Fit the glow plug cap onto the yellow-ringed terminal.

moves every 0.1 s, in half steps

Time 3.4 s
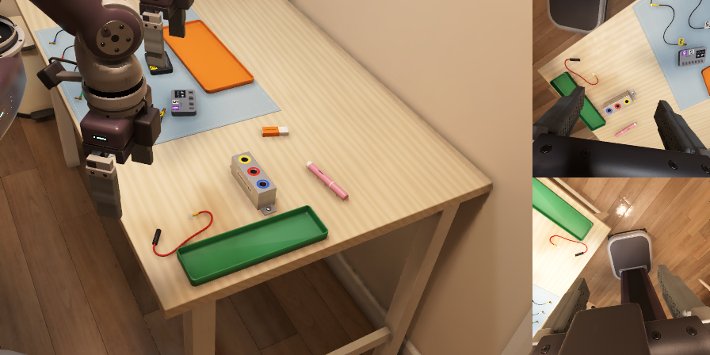C544 R461637381500600500478500402094e417530360 L463638468500600500523500597094e428524449

R498498499 L498498499
L496508485499502502500
L492524465496504507500
L491544444497496511500
L488560429497478511500
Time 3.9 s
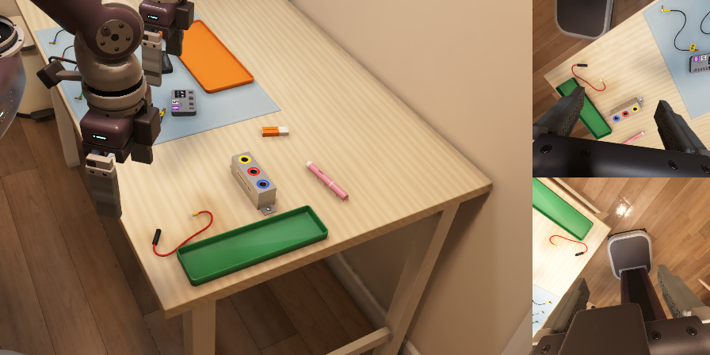C544 R461637381500600499478499402094e417530360 L462645459494600498520503598094e433526448

L487570418501460510500
L487574418504446507500
L488576420505436505500
L490576426507432502460
L492576434510428499460
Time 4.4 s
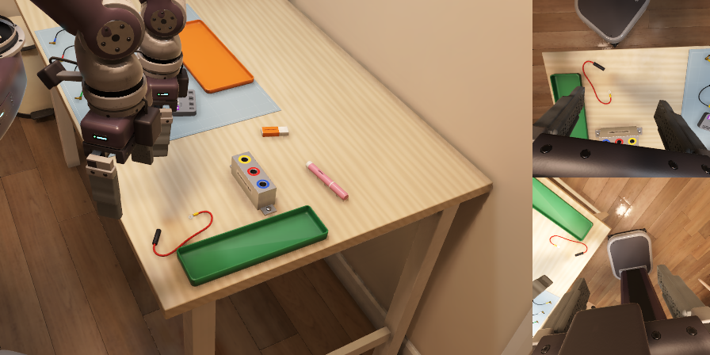C544 R461637381500600499478499402094e417530360 L460666439489599499467497594080e450539440

L494574441510428497460
L494570448509428493469
L495568454508428492500
L498566463508428492500
L501562468507428490500
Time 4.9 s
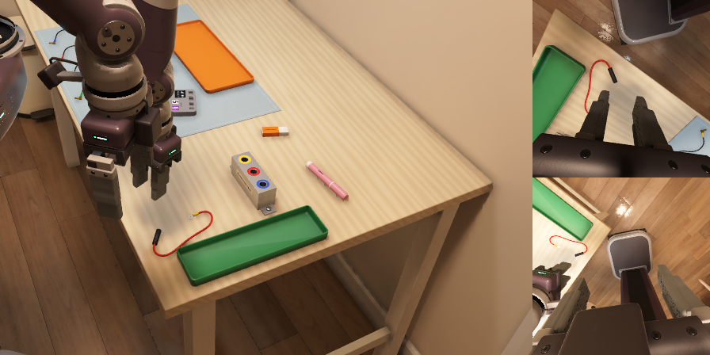C544 R461637381500600499478499402094e417530360 L459686427494600501416494554033e459557427

L500564471504428486500
L501568473503430487500
L500568479501444489500
L500566485500468494500
L501558489
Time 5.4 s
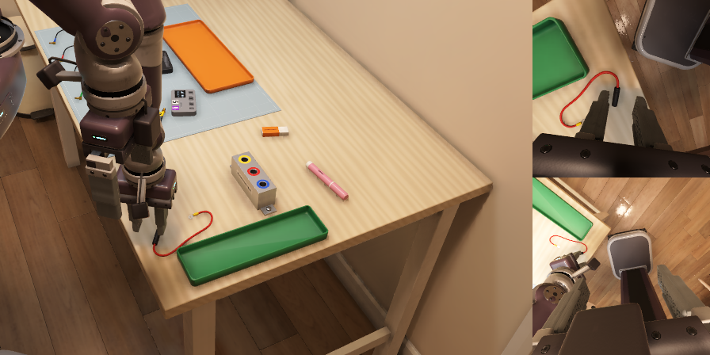C544 R461637381500600500478500402094e417530360 L458704421500600503401500510033e453576421

L500544494499496498500
L499524498
hold
hold
hold
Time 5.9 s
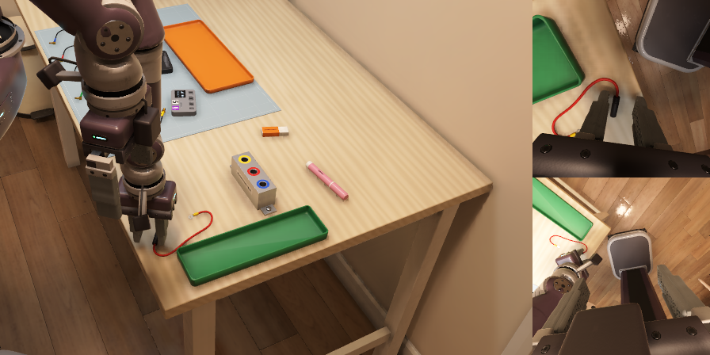C544 R461637381500600499478499402094e417530360 L459709421500600502400500509033e452582421

hold
hold
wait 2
L499498498
hold
L498498499
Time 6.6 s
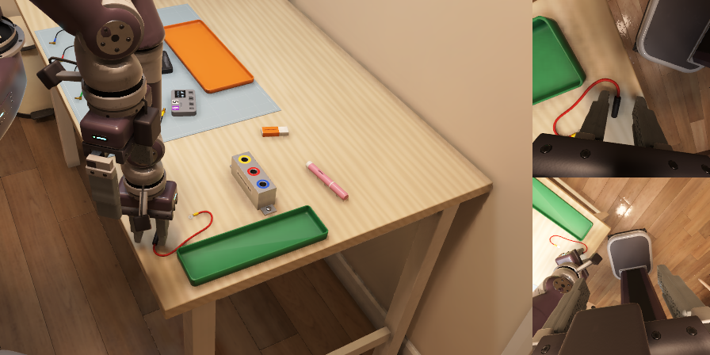C544 R461637381500600499478499402094e417530360 L459709420501600502400500509033e452582421

hold
L498500501500500500489
L500504500
L500506500
L500508500
L502510499
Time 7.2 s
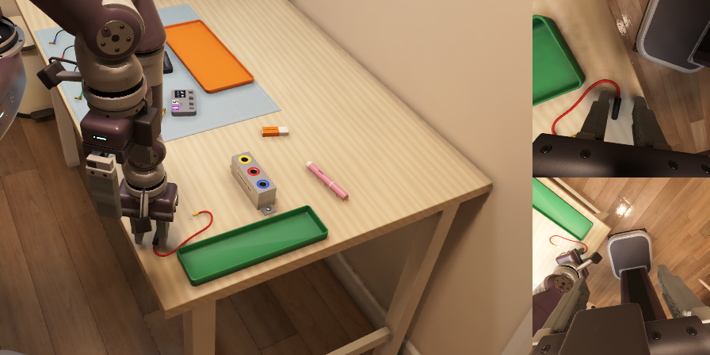C544 R461637381500600500478499402094e417530360 L459710421500600502400500509022e453584421

L502510499
L502510499
L502508499
L500508500
L498506501
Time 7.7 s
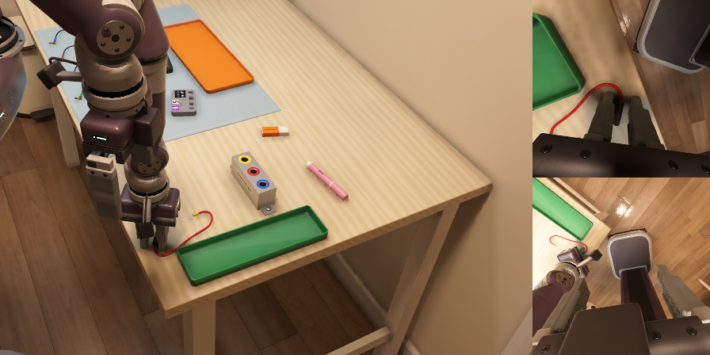C544 R461637381500600500478499402094e417530360 L460713421500600502400500509022e454587421

L498506499
L498504499
L498498499
hold
hold
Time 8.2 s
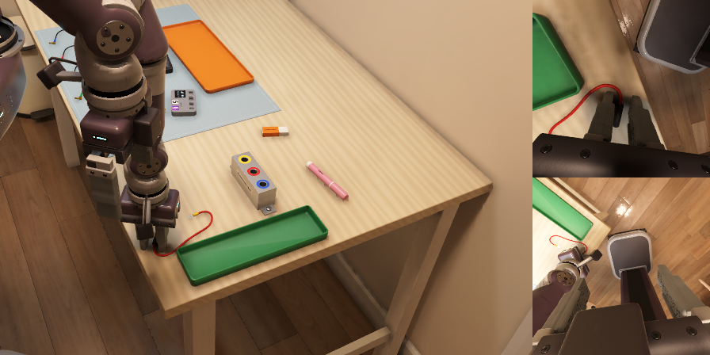C544 R461637381500600499478499402094e417530360 L460714421501600502400500509022e453588421

hold
hold
hold
hold
L500498500501500502500
hold
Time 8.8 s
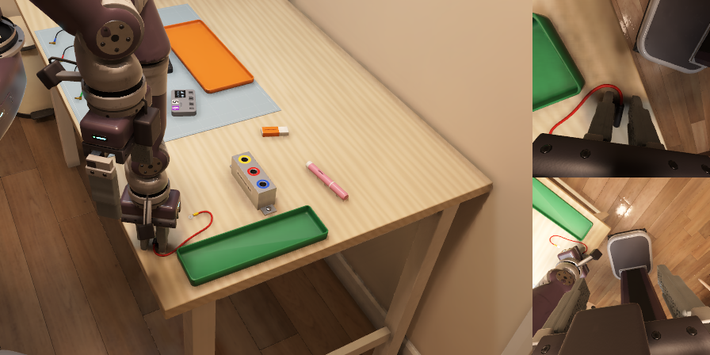C544 R461637381500600499478499402094e417530360 L460714421500600503400499509022e454587421

hold
L498498499
hold
hold
L498498494
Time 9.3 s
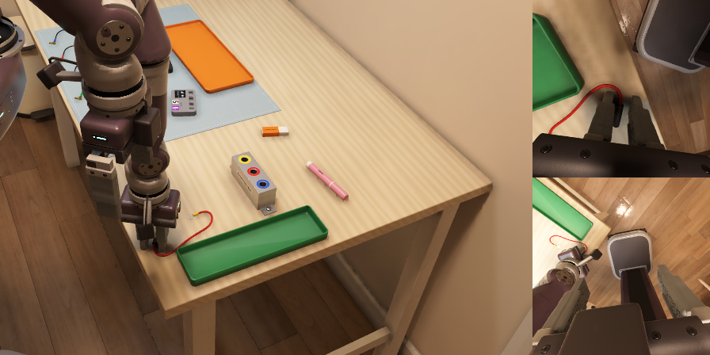C544 R461637381500600499478499402094e417530360 L460714421500600503400499509022e454587421

L497498490500500500478
L498498492
hold
hold
L498496501
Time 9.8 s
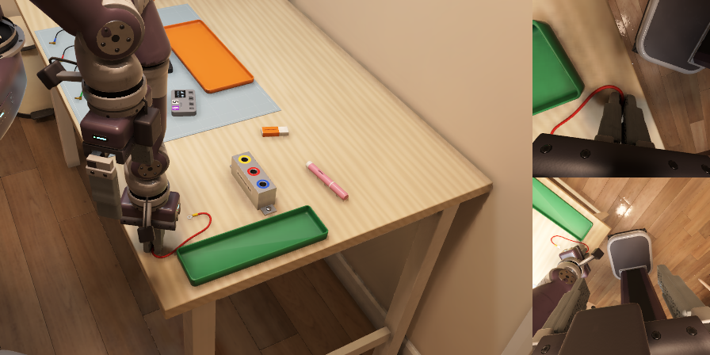C544 R461637381500600500478499402094e417530360 L460714419499600503400499509008e454587419

L498482501501500498500
L499462504501498496500
L504436515502488491500
L511420530506476486500
L517424545512464476500
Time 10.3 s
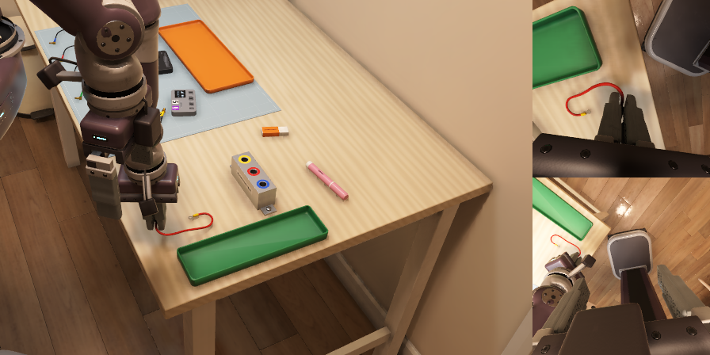C544 R461637381500600500478499402094e417530360 L462699424508599505400509497008e451575422

L522440554515454467500
L525454559516448462500
L526460563515446458500e479486506
L527466567510448456500e493496512
Re502498501 L532470570503452453500e508504523
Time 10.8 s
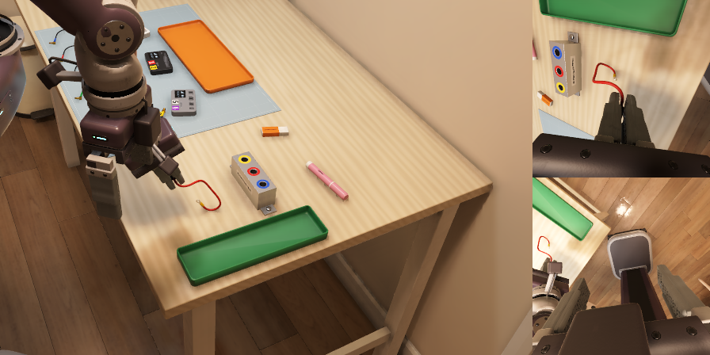C544 R461637381500600500478500402094e417530360 L470688440536590525421543457008e445567426

L537478571491458453500e512512549
L538482568478464450500e510518574
L536486561467468449500e513526590
L536490552461470451500e509534597
Re498502499 L533496545457472452500e493542593
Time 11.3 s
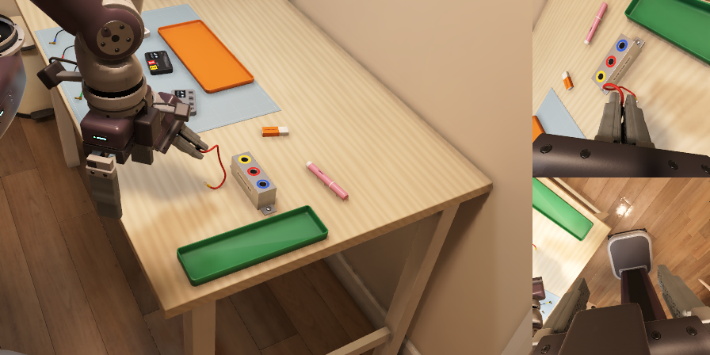C544 R461637381500600500478500402094e417530360 L480685457564574519461553424009e448572445

L532496539455474452500
L528494534455478452500
Re500498500 L528494532453480453500e483564580
Re500498500 L527496528455484450500e485574573
L528498525456488448500
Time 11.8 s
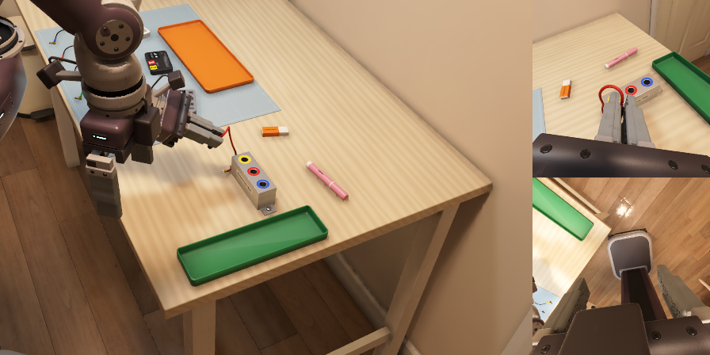C544 R461637381500600500478500402094e417530360 L488684466588546507494525403009e443587465

L529498523458490447500
L529498523462490446500
L530502518471494450500
Re501498502 L531506514482498457500e518592520
L527510507494500471500
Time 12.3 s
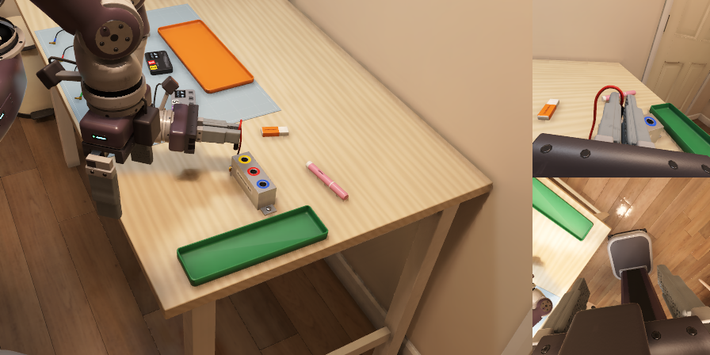C544 R461637381500600500478500402094e417530360 L497685471600507503503499400009e442611473

Re502498501 L523512500501502483500e518548503
L512506497
hold
L498498499500500500500
hold
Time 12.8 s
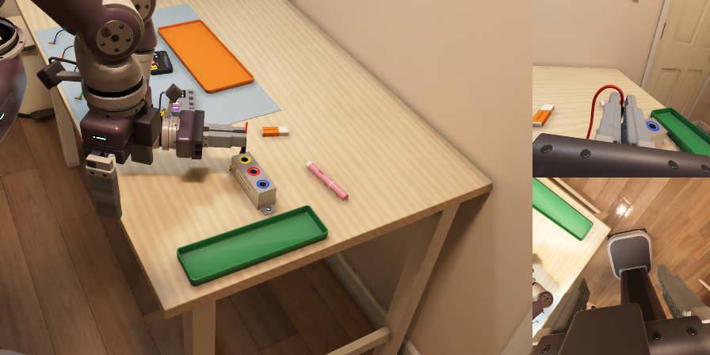C544 R461637381500600500478500402094e417529360 L500687471600502502502500400009e444618473

hold
L498502501
L500506500
L500508500
Re500498500 L500510500e505514505
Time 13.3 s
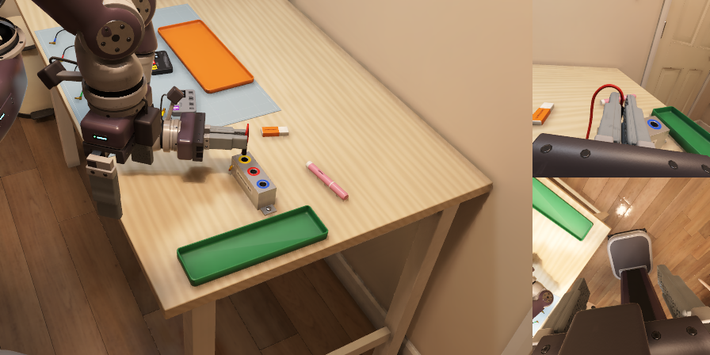C544 R461637381500600499478499402094e417529360 L500689471600502502502500400009e444619473

Re501498502 L500510500e506514507
Re501498502 L500510500e503512503
Re501498502 L499508498e501512502
L498508499
L498508499
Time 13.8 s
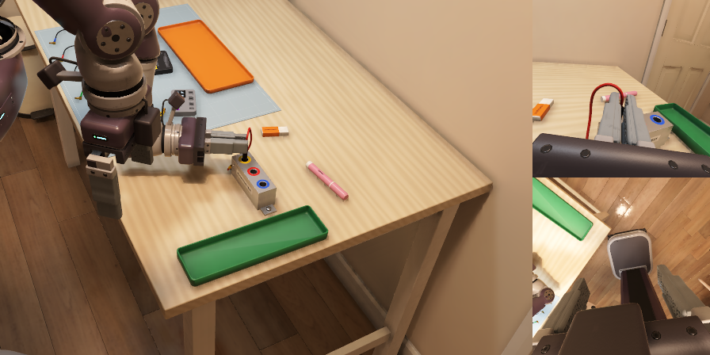C544 R461637381500600499478499402094e417529360 L501692471600502502502500400009e445622473

L498510499
L498510499
L498510499
Re500498500 L498508499e503512503
Re501498502 L498510499e504512505
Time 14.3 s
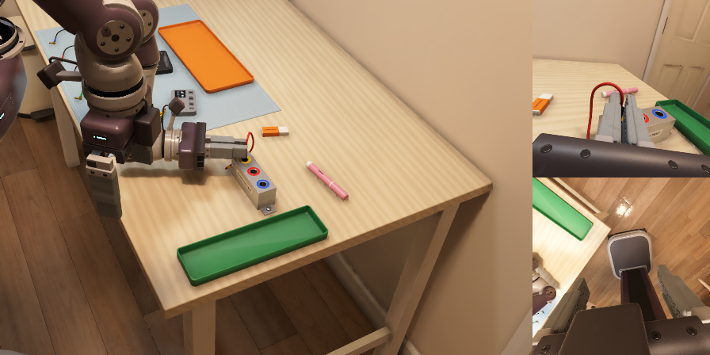C544 R461637381500600500478500402094e418529360 L501695471600502502502500400009e445625473

L498508499e501512504
L498506499
hold
hold
hold
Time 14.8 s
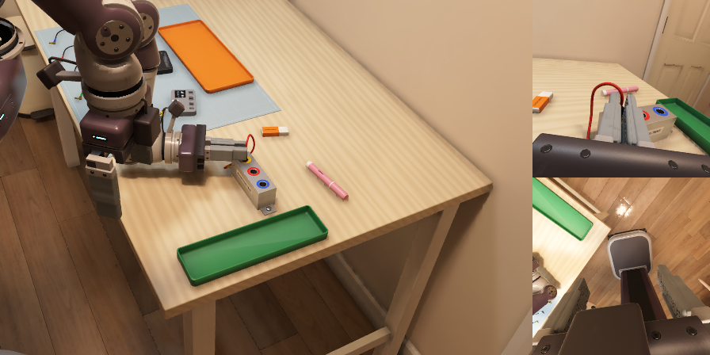C544 R461637381500600500478500402094e417529360 L501696471600502502502500400009e445627473

hold
L498506499
L498510499
L498512499
L498514499
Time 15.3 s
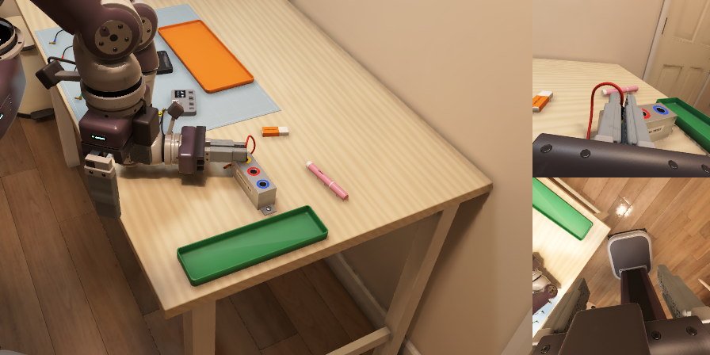C544 R461637381500600500478500402094e418529360 L501697471600500502502500400009e445629473

Re502500499 L498518501e503512503
L500520500e501512504
L499516498e500508500
L498516499e500506500
Re498500499 L498518499e502508501
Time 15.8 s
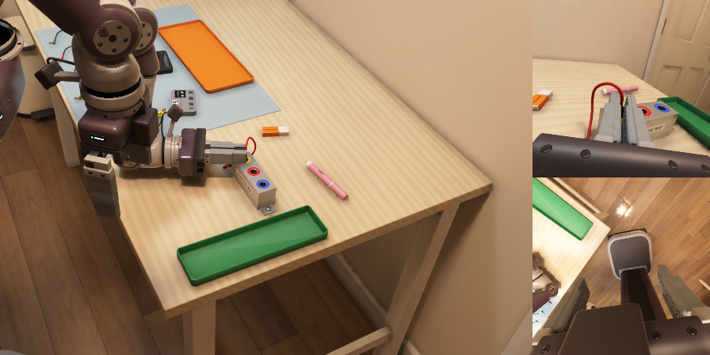C544 R461637381500600500478500402094e418529360 L501698471600499502502501400009e445631473

L502500499500500500500
L500502500499500504500
hold
hold
hold
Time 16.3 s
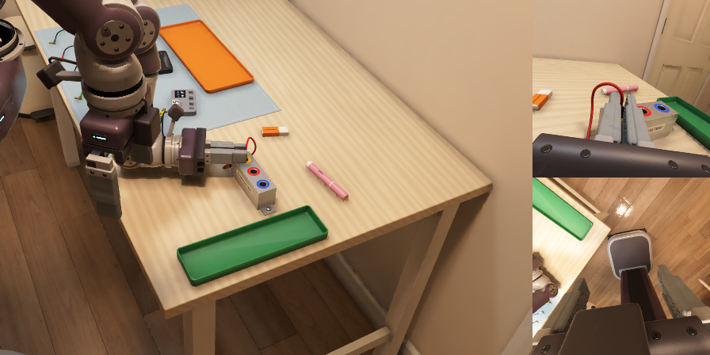C544 R461637381500600500478500402094e417529360 L501698471600500501501500400009e445630474

hold
L498500499502498506500
L498498499
L498496499501500502500
hold
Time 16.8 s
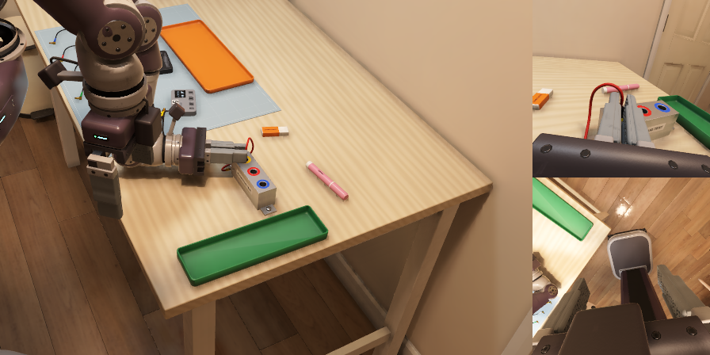C544 R461637381500600499478499402094e417529360 L501698471600502502502500400009e446629474

hold
L498496499500500500511
hold
R498500499
hold
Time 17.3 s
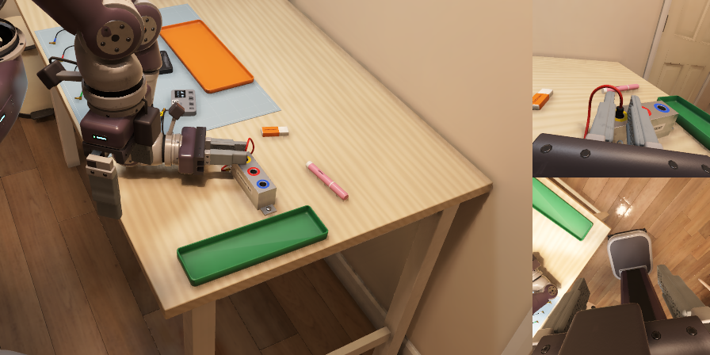C544 R461637381500600499478499402094e417529360 L501698471600502502502500400020e446629474

L496498499
L481494499
L462484498
L447460496
L443438495
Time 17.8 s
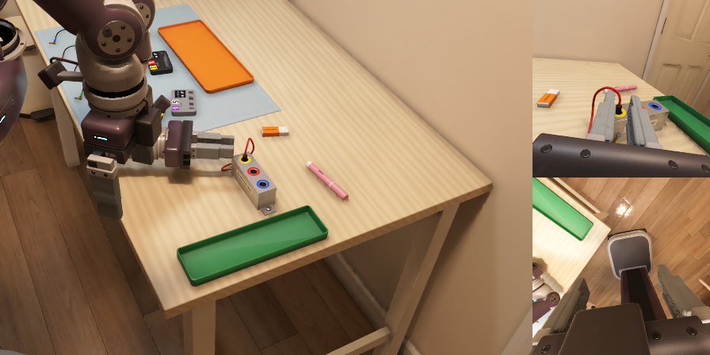C544 R461637381500600499478499402094e417529360 L492692471600503502502500400020e442625478

L458432497
L479440500
L493462498
hold
hold
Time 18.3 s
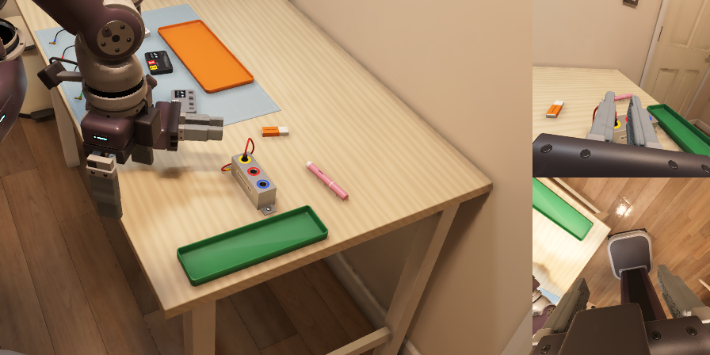C544 R461637381500600499478499402094e418529360 L488682471600502502502500400020e440615483

hold
hold
hold
hold
hold
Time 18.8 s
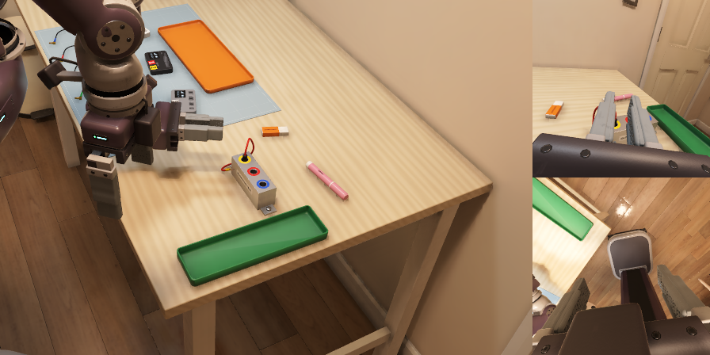C544 R461637381500600499478499402094e418529360 L488682471600502502502500400020e440616483

hold
hold
hold
hold
hold
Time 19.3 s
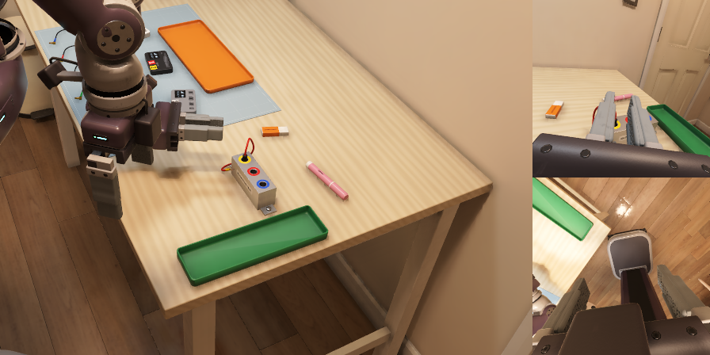C544 R461637381500600499478499402094e418529360 L488682471600502502502500400020e440616483

done
